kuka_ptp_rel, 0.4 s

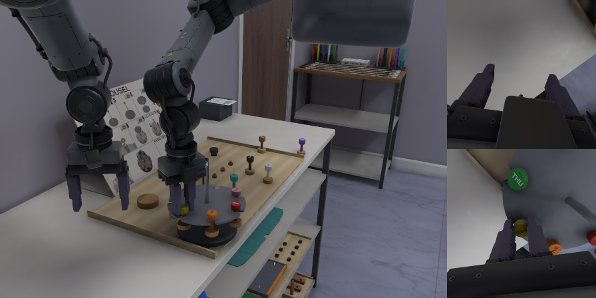R joints 69 -3 -114 85 -65 -20 38, 321 58 933, 0 0 -100, -64 -77 0, 22. L joints 87 36 -122 103 -58 -10 88, 427 208 1001, 0 0 -100, -92 -40 0, 82. Torso joints 629. Base. Camera -46 820 1420, 31 -87 -38, -94 -34 0

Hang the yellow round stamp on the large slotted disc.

R: PTP_REL {A1 -0.22, A2 -0.10, A3 -0.15, A4 -0.34, A5 0.19, A6 -0.08, A7 -0.19}
R: GRIP(41.3)
